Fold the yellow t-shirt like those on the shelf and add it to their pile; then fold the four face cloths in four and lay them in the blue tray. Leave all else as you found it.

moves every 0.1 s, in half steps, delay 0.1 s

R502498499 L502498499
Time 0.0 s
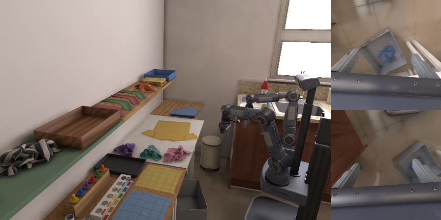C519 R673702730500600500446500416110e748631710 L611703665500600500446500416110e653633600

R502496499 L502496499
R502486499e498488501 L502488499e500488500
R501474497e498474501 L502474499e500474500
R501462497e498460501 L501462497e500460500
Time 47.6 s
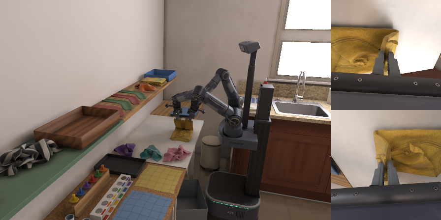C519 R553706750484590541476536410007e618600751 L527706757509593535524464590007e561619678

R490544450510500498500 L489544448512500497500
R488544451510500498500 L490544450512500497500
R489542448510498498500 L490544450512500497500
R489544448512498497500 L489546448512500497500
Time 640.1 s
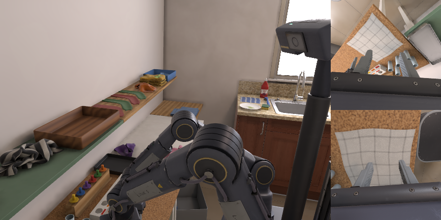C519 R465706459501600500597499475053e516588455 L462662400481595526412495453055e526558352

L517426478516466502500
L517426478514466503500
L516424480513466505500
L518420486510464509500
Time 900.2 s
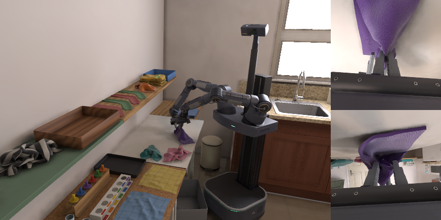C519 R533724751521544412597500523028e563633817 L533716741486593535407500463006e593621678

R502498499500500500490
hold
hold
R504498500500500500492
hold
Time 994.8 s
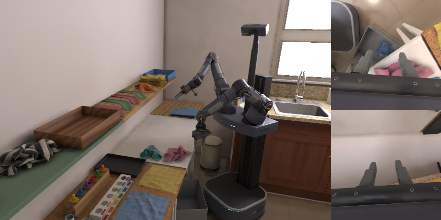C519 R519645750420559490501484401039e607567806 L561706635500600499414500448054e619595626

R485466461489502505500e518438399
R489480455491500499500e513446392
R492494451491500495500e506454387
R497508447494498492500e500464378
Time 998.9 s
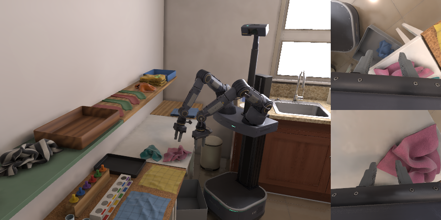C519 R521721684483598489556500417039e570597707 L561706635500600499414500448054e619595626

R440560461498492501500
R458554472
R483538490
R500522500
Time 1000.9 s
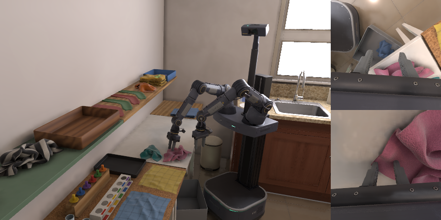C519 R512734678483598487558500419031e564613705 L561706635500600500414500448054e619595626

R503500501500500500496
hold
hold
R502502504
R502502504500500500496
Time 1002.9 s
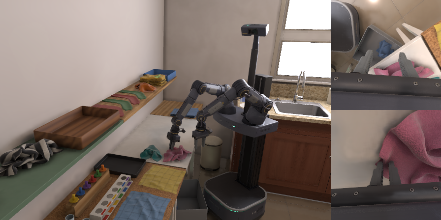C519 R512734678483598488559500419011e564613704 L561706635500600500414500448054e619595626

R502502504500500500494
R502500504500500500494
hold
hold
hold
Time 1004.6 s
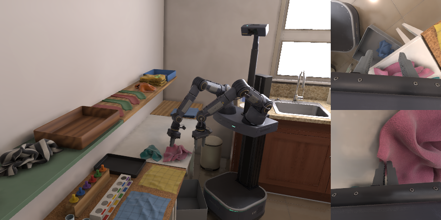C519 R513722680483598488559500419004e567602707 L561706635500600500414500448054e619595626

R518426532500494500500 L502498504501498502500
R520426537500494500500 L505490511506488508500
R523426538500494500500e524436531 L507480521510478513496
R523424538500494500500 L508474525513472516500
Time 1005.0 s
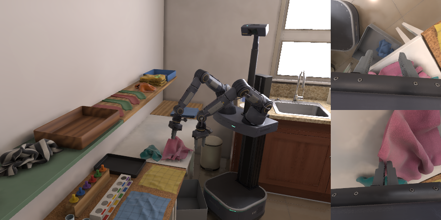C519 R516709686483598487562500421004e571588714 L561705636497600502417499444054e621592625

R522426536500494500500 L509474527514470518494
R520426537500494500500 L509476527514470518500
R521426539500492500500 L509474527514470518500
R521424539500492500500 L507474527513470516500
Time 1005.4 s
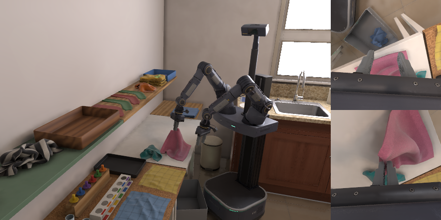C519 R521692694484598486565500424004e578575723 L563699642482598510433495426048e627586624

R521426539502492499500 L508474525512470517496
R520426537502494499500 L509474527512472517500
R521428539500494500500 L508474525512472519500
R525428548500492500500 L507474525514472518500
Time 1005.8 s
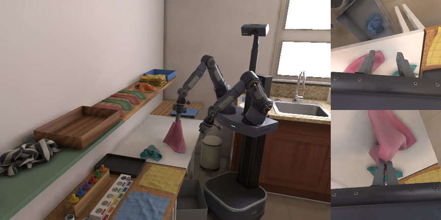C519 R525677702484598485569500428004e586564733 L564694647468594513451495413044e632579627

R529434557500492500500 L508474525513472516496
R533434562500492500500 L508474525513472516500
R534436564501492497500e547468569 L508476525513474516500
R531436563501492497500e548472571 L503480533514494518500
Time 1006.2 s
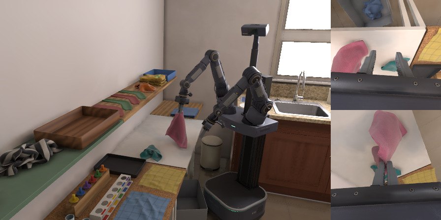C519 R531665713485598484572500431004e596556748 L566689651456589514467499406040e636573632

R531434563500490500500 L501484543516516517500
R531434563500492500500 L500488546516528517500
R534432564502492499500 L501486548517530519500
R534434564502492499500 L500486550515530520500
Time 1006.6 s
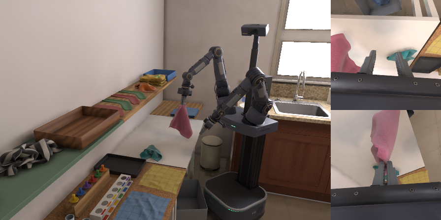C519 R537652726487598484576500435004e606553768 L565686660448580529458505410040e641580619

R531434563500490500500 L502486549515530520500
R532434565500490500500 L502486549517530519500
R530438561502492499500 L502484549517530519500
R519460540 L501484548517530519500
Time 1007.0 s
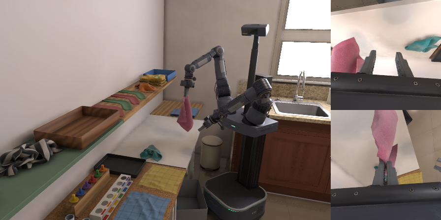C519 R543639739488598483580500440004e612559795 L565684670446569548439507421040e647597603

L503486547517530519500
R502496499 L504486544517528519500e523632451
L505484548517530519500e516632465
L505484548516530517500e508624479
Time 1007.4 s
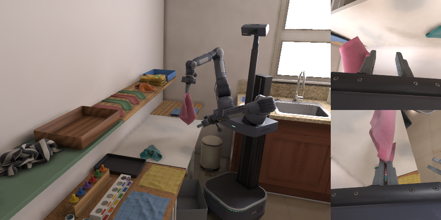C519 R545635742488598484581500441004e613560797 L566680680451554568421506439040e651622593

Re500504504 L504484550516530517500e501620493
L505484548517530519500
L506486545516528517500
L504488529509518511500
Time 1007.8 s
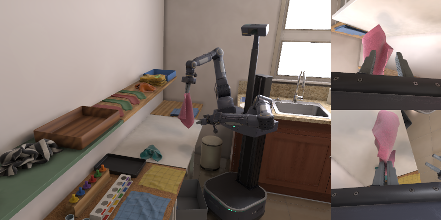C519 R544636742488598483581500441004e613561798 L566678689459541582411502455040e650645593

L503496512504506505500
hold
L503500501
hold
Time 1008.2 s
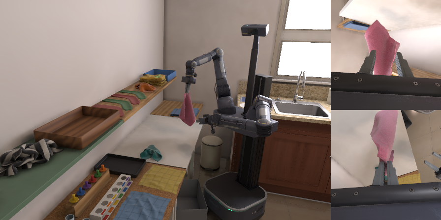C519 R545635742488598483581500441004e613561798 L567677691462538585409500459040e650648593

hold
hold
R504498500
hold
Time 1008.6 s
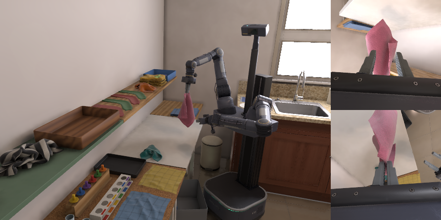C519 R545635742488598484581500441004e613561798 L566677691462538585409500459040e650648593

hold
hold
hold
hold
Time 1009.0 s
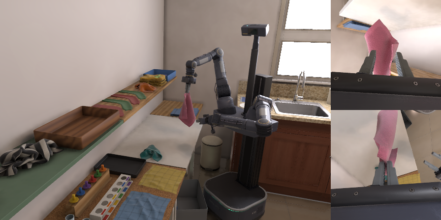C519 R545635742488598483581500441004e613561798 L566677691462538585409500459040e650648593

hold
hold
hold
hold
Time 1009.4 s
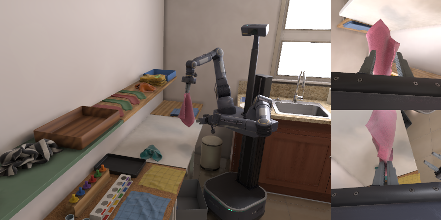C519 R545635742488598483581500441004e613561798 L566677691462538585409500459040e650648593

hold
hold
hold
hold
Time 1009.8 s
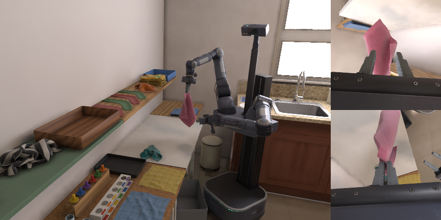C519 R545635742488598483581500441004e613561798 L566677691462538585409500459040e650648593

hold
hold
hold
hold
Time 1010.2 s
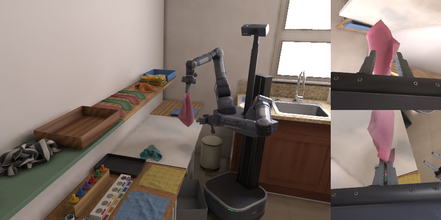C519 R545635742488598483581500441004e613561798 L566677691462538585409500459040e650648593

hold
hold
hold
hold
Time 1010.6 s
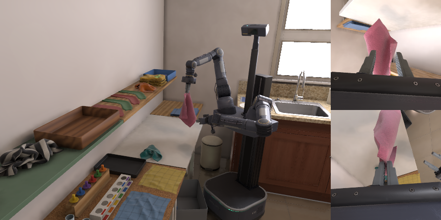C519 R545635742488598483581500441004e613561798 L566677691462538585409500459040e650648593

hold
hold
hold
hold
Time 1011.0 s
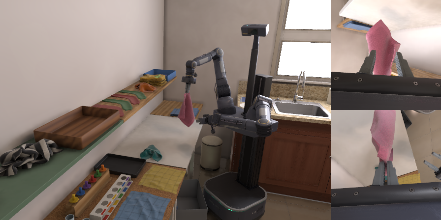C519 R545635742488598483581500441004e613561798 L566677691462538585409500459040e650648593

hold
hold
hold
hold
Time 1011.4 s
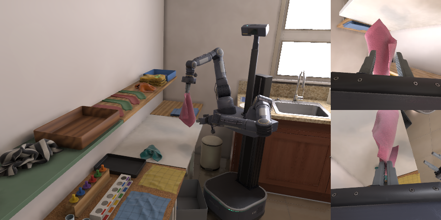C519 R545635742488598483581500441004e613561798 L566677691462538585409500459040e650648593

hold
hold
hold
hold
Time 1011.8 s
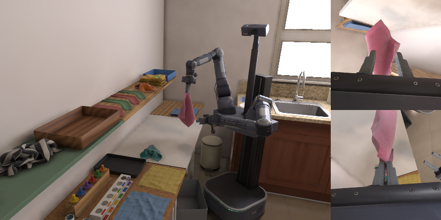C519 R545635742488598483581500441004e613561798 L566677691462538585409500459040e650648593

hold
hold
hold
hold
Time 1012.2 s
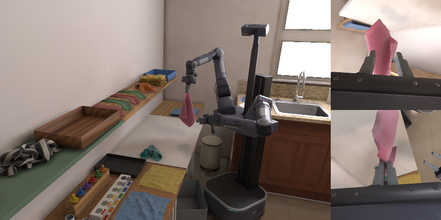C519 R545635742488598483581500441004e613561798 L566677691462538585409500459040e650648593

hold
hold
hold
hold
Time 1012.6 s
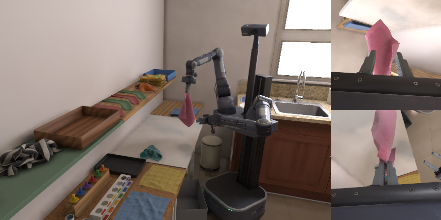C519 R545635742488598483581500441004e613561798 L566677691462538585409500459040e650648593

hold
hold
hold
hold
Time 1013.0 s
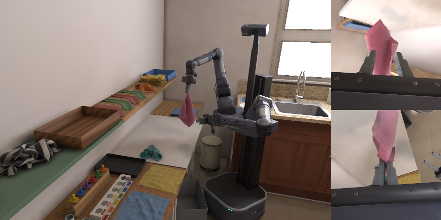C519 R545635742488598483581500441004e613561798 L566677691462538585409500459040e650648593

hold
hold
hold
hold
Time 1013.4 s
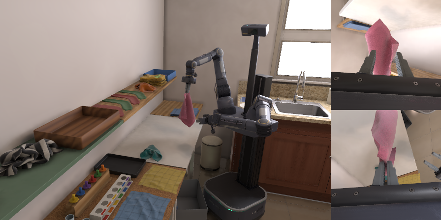C519 R545635742488598483581500441004e613561798 L566677691462538585409500459040e650648593

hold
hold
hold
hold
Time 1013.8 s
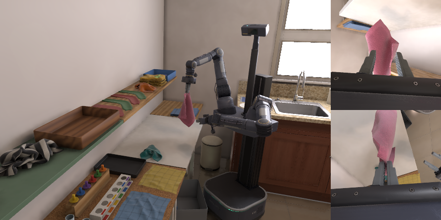C519 R545635742488598483581500441004e613561798 L566677691462538585409500459040e650648593

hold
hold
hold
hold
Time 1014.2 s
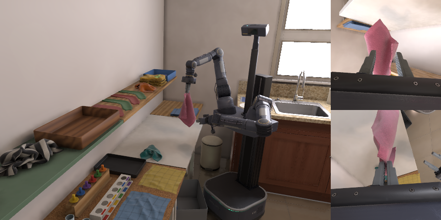C519 R545635742488598483581500441004e613561798 L566677691462538585409500459040e650648593

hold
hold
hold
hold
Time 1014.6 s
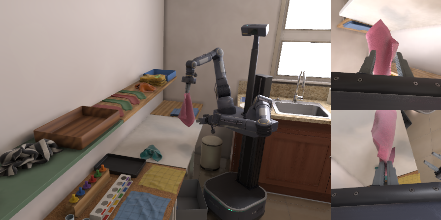C519 R545635742488598483581500441004e613561798 L566677691462538585409500459040e650648593

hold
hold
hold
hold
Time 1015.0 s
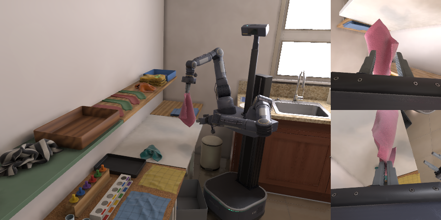C519 R545635742488598483581500441004e613561798 L566677691462538585409500459040e650648593

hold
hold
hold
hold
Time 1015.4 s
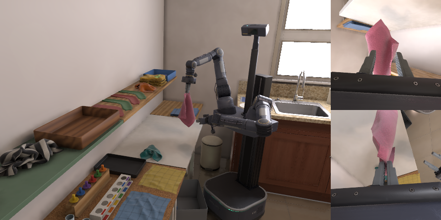C519 R545635742488598483581500441004e613561798 L566677691462538585409500459040e650648593

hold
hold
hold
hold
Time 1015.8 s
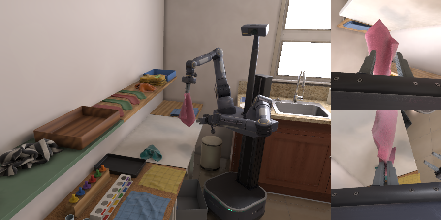C519 R545635742488598483581500441004e613561798 L566677691462538585409500459040e650648593

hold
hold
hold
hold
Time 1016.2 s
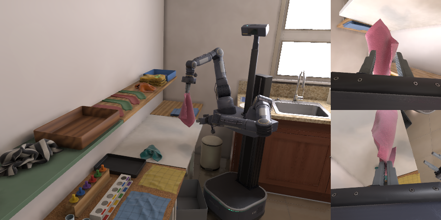C519 R545635742488598483581500441004e613561798 L566677691462538585409500459040e650648593

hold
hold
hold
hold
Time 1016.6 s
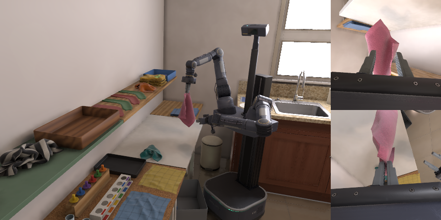C519 R545635742488598483581500441004e613561798 L566677691462538585409500459040e650648593

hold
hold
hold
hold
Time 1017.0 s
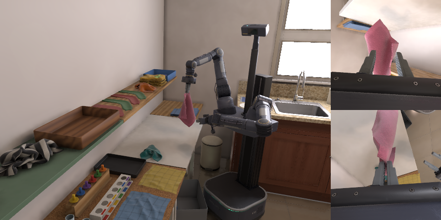C519 R545635742488598483581500441004e613561798 L566677691462538585409500459040e650648593

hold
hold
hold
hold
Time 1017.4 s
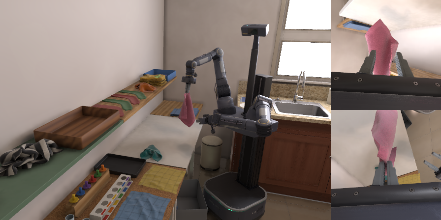C519 R545635742488598483581500441004e613561798 L566677691462538585409500459040e650648593

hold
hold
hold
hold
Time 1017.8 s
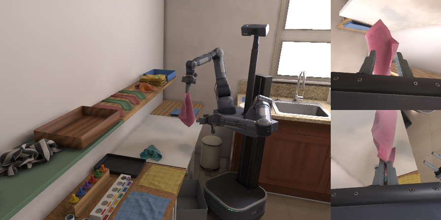C519 R545635742488598483581500441004e613561798 L566677691462538585409500459040e650648593

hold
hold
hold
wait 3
L489502520500488500497
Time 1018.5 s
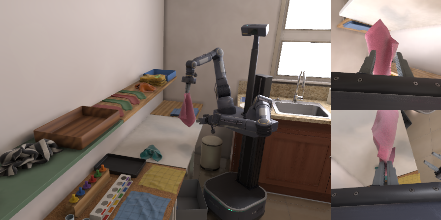C519 R545635742488598483581500441004e613561798 L566677691462538585409500459040e650648593

L477504538501474502500
R503500501498498501500 L472504551501466502500
L474504550503466501500
L472502551503466501500
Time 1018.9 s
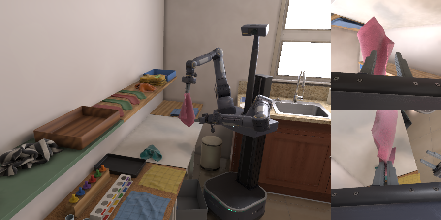C519 R545636742488598483581500441004e613561798 L561678701446537576419501442037e637630598

L469502546503466503496
L468500542502464504500
L472504540502464504500
L475506539500470504500
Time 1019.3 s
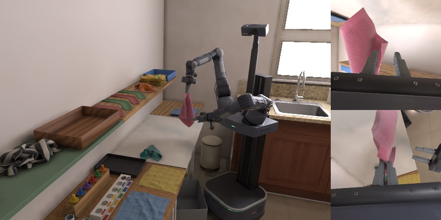C519 R545636742488598483581500441004e613561798 L555679710428534561435501424033e617608618

L480508539502476504500
L482508540502478504500
L483508538502480504500
L478506531
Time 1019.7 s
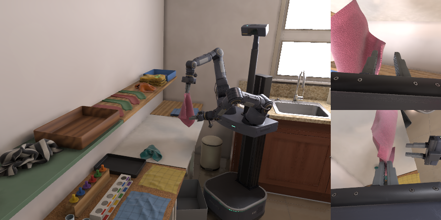C519 R545636742488598483581500441004e613561798 L551681717420532550447500415033e607609633

L473504523501496502500
L471500519
L473502518
L473500518
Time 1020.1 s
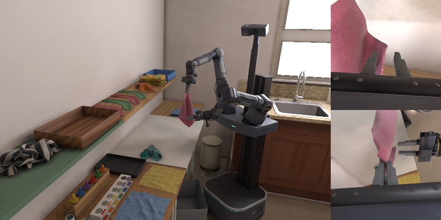C519 R545636742488598483581500441004e613561798 L545682722418531548450500413033e603611638

L472500516
L482500510
hold
hold
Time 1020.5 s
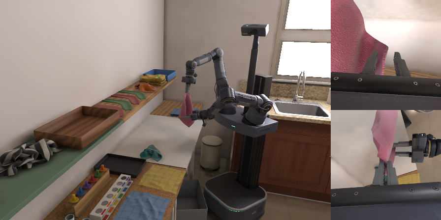C519 R545636742488598483581499441004e613561798 L540683724418531548450500413033e602611640

hold
hold
L502498499500500500466
hold
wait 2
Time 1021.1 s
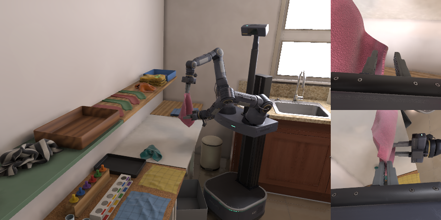C519 R545636742488598483581499441004e613561798 L540683724418531548450500413021e602611640

hold
hold
hold
hold
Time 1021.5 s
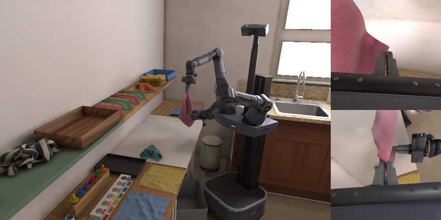C519 R545636742488598483581499441004e613561798 L540682724418531548450500413003e602611640

hold
R501500506499494503500 L503488488494508492500
R498504512497488503500 L507480475486516482500
R499506513495486504500 L507474466481520476500
R499506513495486504500 L510476467483520475500
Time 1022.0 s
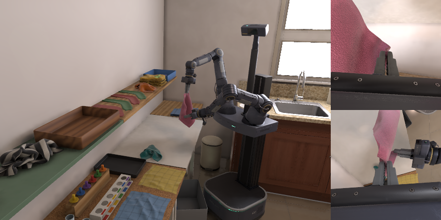C519 R544637744487597479585500447004e613562801 L541679720428546552441499419003e607601638

R499506513495486504500 L507474466483522475500
R499506513494486502500 L509474466483522477500
R496508510494486502500 L513472469480520478500
R491510508493486503500 L516472471479520481500
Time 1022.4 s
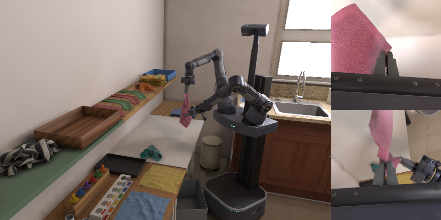C519 R543638746488596475589500455004e614564804 L542674713442561554431500427003e616587638

R490512507492486506500 L518472475479520481500
R490512507490486507500 L518472475479522481500
R492514506491486504500 L518470475479522481500
R492514506491486504500 L517472473479520481500
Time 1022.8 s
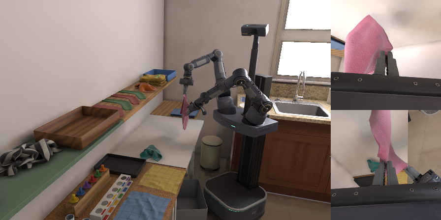C519 R540641748488594468593500464004e613565806 L545669709459575551421499438003e621579641

R494516502489486505500 L514470477477520482500
R500518500489486505500 L511472480474520485500
R502520499488486503500 L507470482474522485500
R504520498488486503500e487522525 L505470481474522485500
